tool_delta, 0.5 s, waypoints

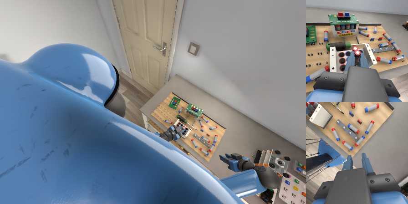R 444 719 4, -6 95 32, 98 0 18, 30. L 227 793 196, 76 50 41, 48 -1 -88, 17. Base. Camera 874, 0 88 48, 100 0 0

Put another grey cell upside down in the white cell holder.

L499500500500500500515 B500500500
